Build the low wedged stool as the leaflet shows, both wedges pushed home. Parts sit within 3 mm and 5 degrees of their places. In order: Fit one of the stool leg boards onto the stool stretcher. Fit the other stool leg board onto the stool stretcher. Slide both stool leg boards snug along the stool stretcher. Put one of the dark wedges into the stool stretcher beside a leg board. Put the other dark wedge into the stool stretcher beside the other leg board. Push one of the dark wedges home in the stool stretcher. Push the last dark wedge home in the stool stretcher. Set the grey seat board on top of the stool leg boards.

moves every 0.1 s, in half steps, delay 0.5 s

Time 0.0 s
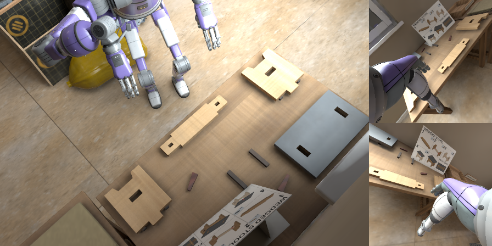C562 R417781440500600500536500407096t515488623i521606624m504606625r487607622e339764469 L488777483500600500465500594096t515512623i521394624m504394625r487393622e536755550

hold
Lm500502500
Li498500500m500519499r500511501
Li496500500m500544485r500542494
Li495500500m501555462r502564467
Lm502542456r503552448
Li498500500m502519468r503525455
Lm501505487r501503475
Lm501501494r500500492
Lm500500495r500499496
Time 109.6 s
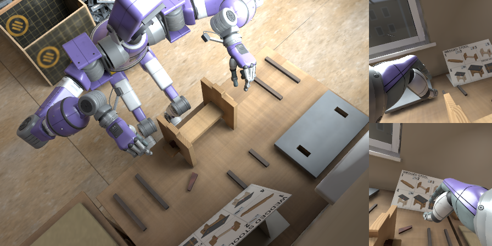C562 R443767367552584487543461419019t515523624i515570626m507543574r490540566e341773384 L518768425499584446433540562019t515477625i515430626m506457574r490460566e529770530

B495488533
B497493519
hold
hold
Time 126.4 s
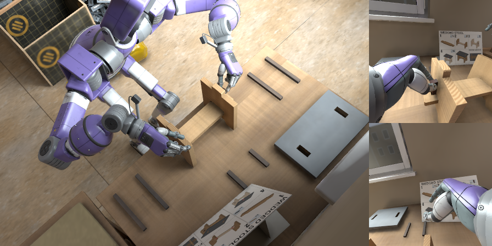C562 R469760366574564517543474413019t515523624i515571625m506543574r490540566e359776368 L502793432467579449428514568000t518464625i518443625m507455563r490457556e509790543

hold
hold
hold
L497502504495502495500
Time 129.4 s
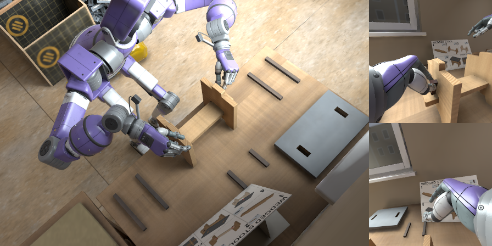C562 R469760366574564517543474413019t515523624i515571625m506543574r490540566e359776368 L500794435474576441440535572000t517463624i518443625m507455563r490457556e505791552

L508502489518500515500
L508504491514500513500
L505508493511500508500
hold
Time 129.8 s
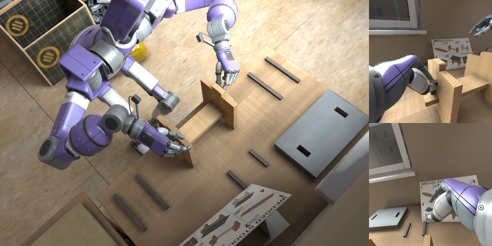C562 R469760366574564517543474413019t515523624i515571625m506543574r490540566e359776368 L501794434470577444437528572000t517463624i518443625m507455563r490457556e506790549

L500502498502500502500
hold
hold
L503506496506500503500
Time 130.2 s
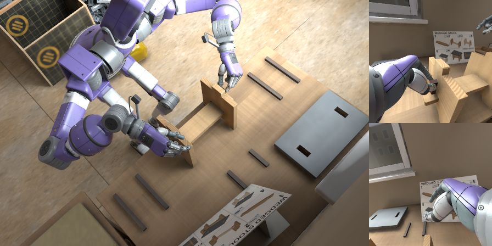C562 R469760366574565517543474413019t515523624i515571625m506543574r490540566e359776368 L502794433463579451435516574000t517463624i518443625m507455563r490457556e508789545

L505510493511500508500
L506518491510500510500
L505522493509500508500
L503522494505500505500e502500498
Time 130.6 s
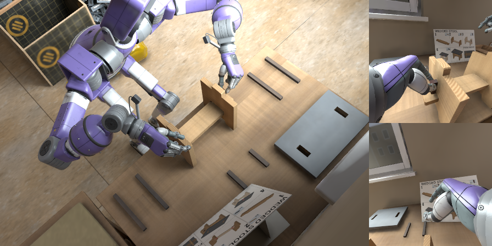C562 R469760366574564517543474413019t515523624i515571625m506543574r490540566e359776368 L502795432462580453435513575000t517463624i518443625m507455563r490457556e509789543

L501518496
L500512500
L500508500
L500506500
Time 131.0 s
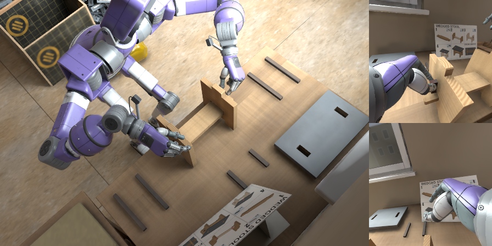C562 R469760366574565517543474413019t515523624i515571625m506543574r490540566e359776368 L503798431458580458434504575000t517463624i518443625m507455563r490457556e510790540

hold
L500500500
hold
Lt501483494i501517493
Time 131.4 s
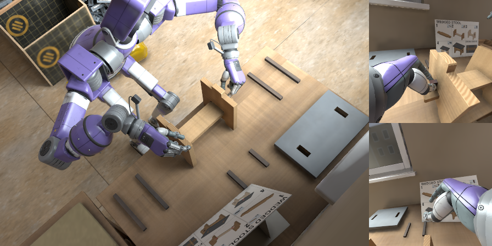C562 R469760366575564517543474413019t515523624i515571625m506543574r490540566e359776368 L503801431457580459434503575000t517463624i518443625m507455563r490457556e510790540

L500500500502500498500t500494498i500506498
Lt500501500i501500500
L500500500502500498500i501499500
L500496500502500498500t501501500i501498500
L498482498500500500500t500502500i500498500
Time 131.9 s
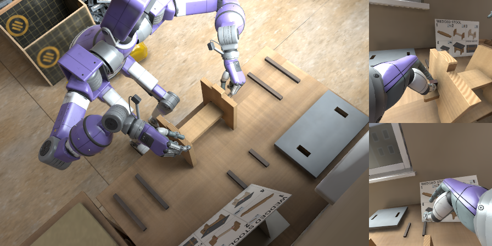C562 R469760366574564517543474413019t515523624i515571625m506543574r490540566e359776368 L503801430457580459434503575000t517463624i517443625m507455563r490457556e510790540

L497468495497500504500t500506500i500495500m500500502r500501501
L501470492t499506500i499495500m500501506r500502505
L508482489i498496500r500503507
L513492484t499502500m500500506r500502507
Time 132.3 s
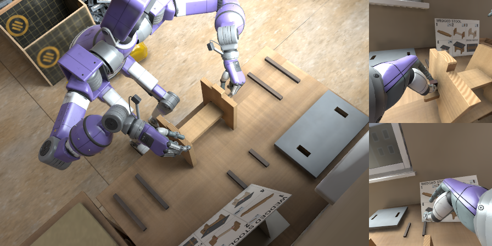C562 R469760366574564517543474413019t515523624i515571625m506543574r490540566e359776368 L503801431458581460434503575002t517466625i517441626m507455563r490457556e510790540

L515500482m500500502r500501505
L510504488t499500500m500500502r500500503
L505504497m500500502
L500506500r500500501
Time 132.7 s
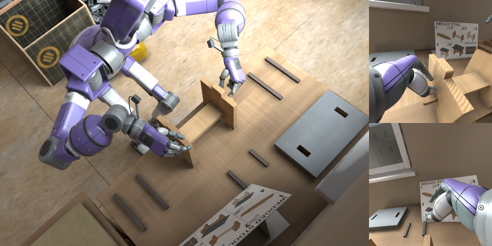C562 R469760366574564517543474413019t515523624i515571625m506543574r490540566e359776368 L504796429456580459434503575010t516471625i517435626m507456568r490459560e511788537

L500510500m500500502
L500510500m499500502
L500506500
Lm500500502
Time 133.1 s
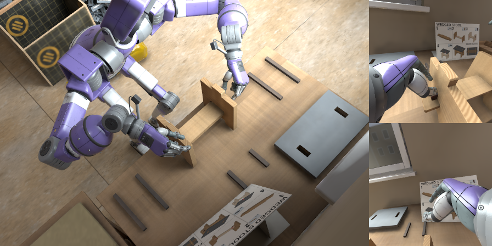C562 R469760366574565517543474413019t515523624i515571625m506543574r490540566e359776368 L506796426456580459434502575011t515472625i516434626m507456571r490460565e511789534

hold
Lm500500501
hold
R502498502502500500500 L500500502
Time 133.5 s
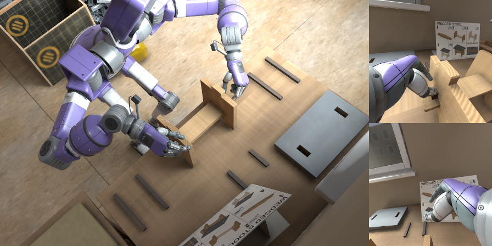C562 R469760366574564517543474413019t515523624i515571625m506543574r490540566e359776368 L506798426456580459434503575011t515472625i516434626m506456573r490460566e511789535

R505484517509502508500 L495500507500498500500
R509470538518502515500 L489498514502496500500
R508472570532506526500 L487502516504496503500
R501490598542510536500 L487508514504496503500
R490520612544516540500 L492516509
R484548613540518538500e564470504 L497520506
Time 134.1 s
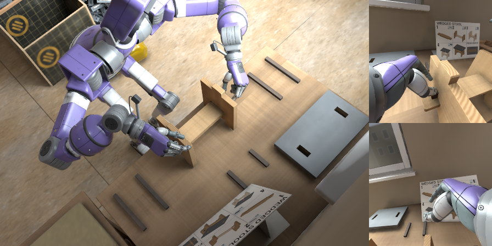C562 R470759367573566519543477412019t515523624i515571625m506543574r490540566e361775367 L505798427457580459434503575011t515472625i516434626m506456574r490460566e511789535

R483568605533520530500e546476506 L498522502
R486582601526524525500e533474506 L498520500
R489590596517526519500e533470508 Le497498504
R492594590510526514500e545472512
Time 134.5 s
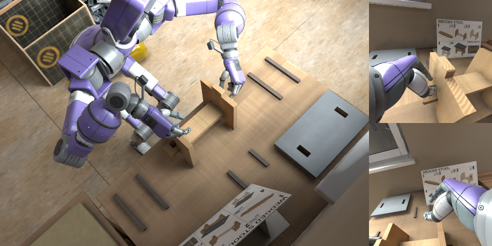C562 R470757383561573531539506408019t515523624i515571625m506543574r490540566e374770366 L503799430457581460432500573011t515472625i516434626m506456574r490460566e511789537

R498602587504526513500e565468520
R508600581498526510500e584466527
R517602576495526507500e604468541 L500500500
R524602571493526505500e614464557
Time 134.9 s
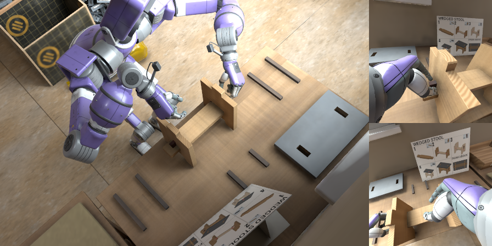C562 R466774408552577538517534407019t515523624i515571625m506543574r490540566e387762368 L503803430457581460432500573011t515472625i516434626m506456574r490460566e510790539

R530598560491524503500e614478567
R532586548489520502500e603492569
R530568536492514501500e580498563
R528550525494510501500e557504547
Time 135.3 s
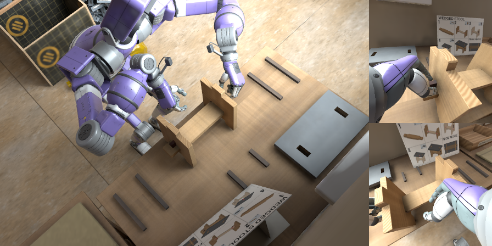C562 R466793423552580529499534406019t515523624i515571625m506543574r490540566e399757371 L503803430457581460432500573011t515472625i516434626m506456574r490460566e510791539

R529542519496508501500e547516541
R531542518496508501500e543522534
R530538516496506499500
R524532513498504500500
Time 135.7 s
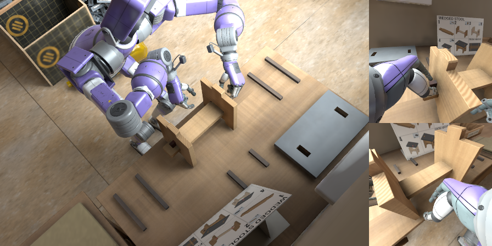C562 R473815436554583513483527405019t515523624i515571625m506543574r490540566e426752388 L503803430457581460432500573011t515472625i516434626m506456574r490460566e510791539

R515520507
hold
hold
hold
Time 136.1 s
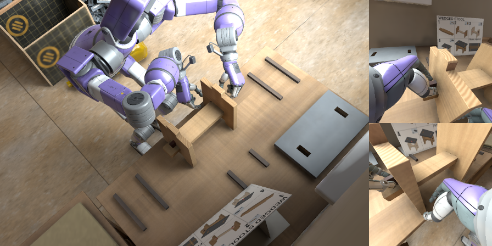C562 R480823439554584507477523405019t515523624i515571625m506543574r490540566e435756396 L503803430457581460432500573011t515472625i516434626m506456574r490460566e510790539

Lt500495500i500506500
hold
Lt500495500i500506500
Lt500495500i501506500
Lt500495500
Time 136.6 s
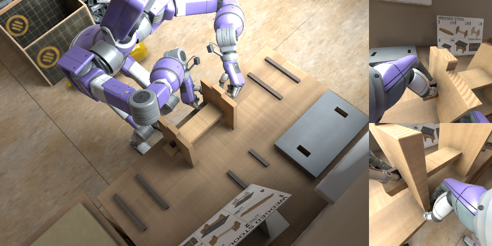C562 R481826440554584507476523406019t515523624i515571625m506543574r490540566e437758397 L503803430457581460432500573011t515472625i516434626m506456574r490460566e510790539

Lt500495500i500501499
Lt500497499i500507498
Lt501491496i502513495m500500498r500500498
Lt501485494i503519493m500500497r500500497
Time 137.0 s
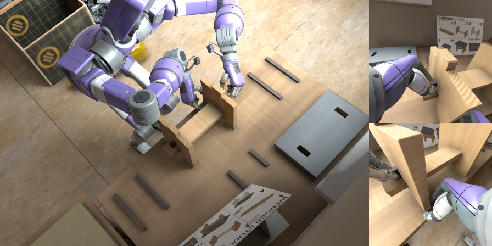C562 R481826440554584507476523406019t515523624i515571625m506543574r490540566e437758397 L503803430457581460432500573003t515466625i516440626m506456574r490460566e510790539

Lt502483493i504520492m500500497
Li503518493m500500497r500500497
Lm500500497r500500497
R502500502 L500496500m500500497
R505500505 L502490500m500500497r500500497
R505500507 L502484500
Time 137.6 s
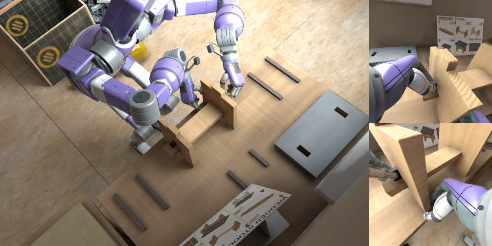C562 R481826440554584507476523406019t515523624i515571625m506543574r490540566e437758397 L503803430457581460432500573000t515464624i516443626m506456572r490460563e510790539

L500484500t501483494m500500497r500499497
R500500500 L500488500
Lm500500497r500499498
hold
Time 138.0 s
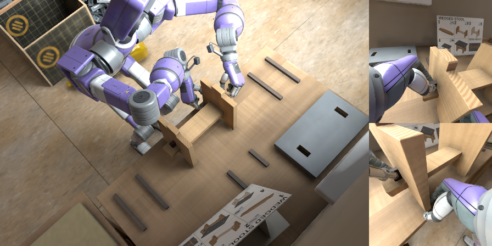C562 R482826440554584507476523406019t515523624i515571625m506543574r490540566e437758398 L503802430457581460432500573000t515464624i516443626m506456568r490460560e510790539

Lm500499497r500499499
hold
hold
R502500502
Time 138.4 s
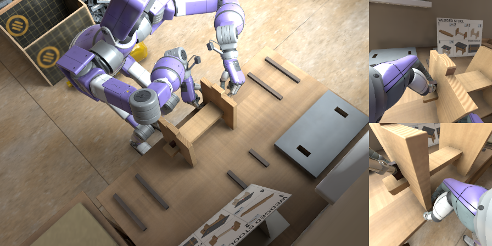C562 R482826441554584507476523406019t515523624i515571625m506543574r490540566e437758398 L503800430457581460432500573000t515464624i516443626m506456565r490459557e510789538

R504500503
R504500503
R504500503
hold
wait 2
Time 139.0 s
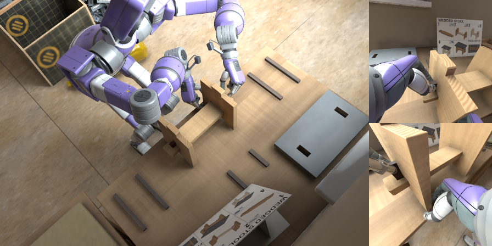C562 R483826441554584507476523406019t515523624i515571625m506543574r490540566e438758398 L503800430457581460432500573000t515464624i516443626m506455563r490458556e510789538

R495500495 Lt501491497i502509497
R489498492 L500500500502500498500t501500500i500501500
R484488489 L500500500503500496500t500501500i500499500
R478478488500498500500 L498496500503500496500t500501500i500498500
R476472487502496498500 L498486500500500500500t500502500i500498500
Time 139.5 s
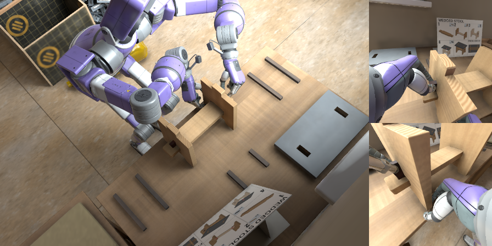C562 R483826442554584507476523406019t515523624i515571625m506543574r490540566e438758399 L503800430457581460432500573000t515464624i516443626m506455563r490458556e510789538

R472466487504494499500 L500476498497500504500t500502500i500498500
R474464485504494501500 L505476495t500506500i499494500m500501504r500501504
R477464484504494501500 L510484492t500504500r500501505
R479464482504494501500 L515494486m500501508r500501505
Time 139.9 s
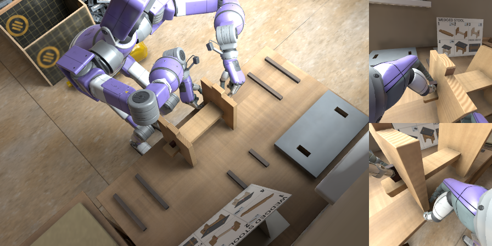C562 R480824439554584507477523406019t515523624i515571625m506543574r490540566e435756396 L503800430458582461432500573003t515466624i516441626m506455563r490458556e510789538

R479464482504492499500 L515502482m500500505r500501506
R481462480504492499500 L510508488m500499504
R482462478506492499500 L503510496m500500502
R484462479506492501500 L500510500m500500502r500500502
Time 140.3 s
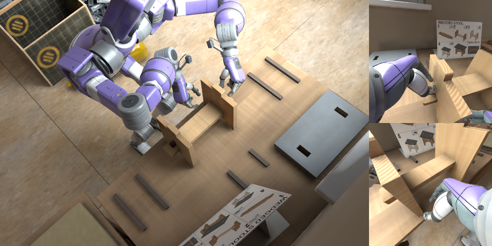C562 R474816437554583512481526405019t515523624i515571625m506543574r490540566e428752390 L504795429457581460432500573010t515471624i515436626m506456566r490459559e511787536

R485462479504492501500 L500510500m500500502r500500501
R489466480502492498500e451486479 L500508500m500500502
R491474482502494498500e458488484 L500506502
R496484489502496500500 Lm500500502
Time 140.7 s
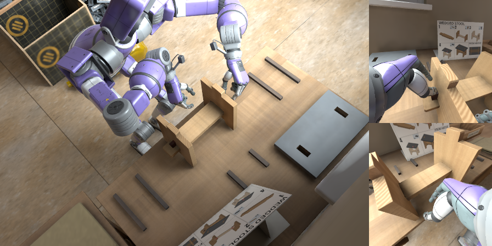C562 R471809433554582517486529405019t515523624i515571625m506543574r490540566e421749385 L506796427457581460432500573011t515471624i515434626m506456571r490460565e511788534

Lm500500501
hold
hold
hold
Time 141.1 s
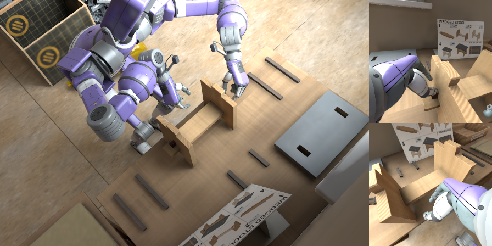C562 R467801429553581523492532406019t515523624i515571625m506543574r490540566e408746379 L506798427457581460432500573011t515471624i515434626m506456573r490460566e511789534

Lt499501500
hold
hold
hold
hold
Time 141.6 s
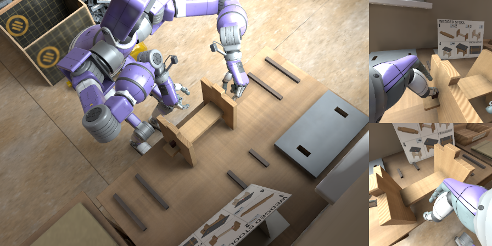C562 R467800428553581524493532406019t515523624i515571625m506543574r490540566e407746378 L506798427457581460432500573011t515472624i515434626m506456574r490460566e511789534

R512490492502502500500t500499500 L507478505501494504500t499506500i500496499
R526478480504502503500 L514454511502484511500t499508500i500495499
R541462463505506507500 L524436514506468521500t500505500
R552452448506508509500 L532436514509456530500
R557446433512512510500 L536450513512448537500t501499500e507460485
R552446424517514509500 L533470508511446539500e505468485
R542448414523516508500 L530486503509446540500e503480482
R531454408530518505500 L526494503507446540500e503488484
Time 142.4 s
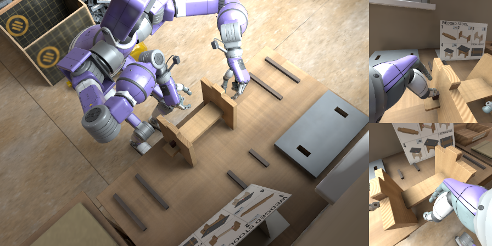C562 R471797425552582525491534406019t515523624i515571625m506543574r490540566e406746378 L508792428456579457426495568019t514477624i515431625m506456574r490460566e512785534

R519460398538520501500 L526500503507446542500e502490486
R507466394544520494500 L524502500504448543500
R493474395547520486500 L522502500504448545500
R482480399548520482500 L520500502502450545500
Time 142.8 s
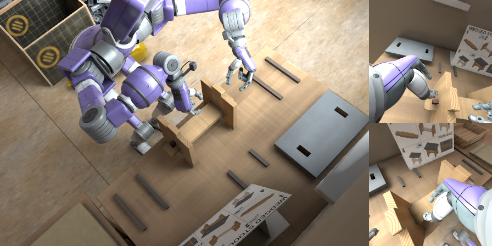C562 R482786411548583529480542412019t515523624i515571625m506543574r490540566e404746377 L515782430454570446412469535019t515477624i515429625m506456574r490460566e513779530

R471484401548520480500e439534477 L518494501500450545500
R463486404544518480500 L518488503500450545500
R455486413531512483500 L517474507500452545500
R453486424518506491500 L515462509498454542500
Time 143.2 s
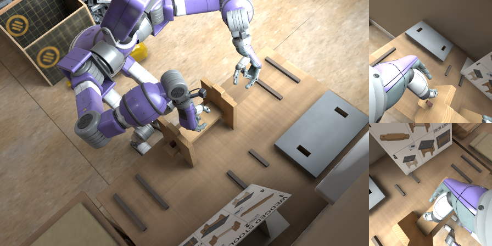C562 R486777390553572545469566431020t515523624i515571625m506543574r490540566e397751372 L520782430457558431419441500019t515477624i515429625m506456574r490460566e513778527

R461486446 L510456510498466532500
R473490467 L506458509498478522500
R486494485 L503476505498488510500
hold
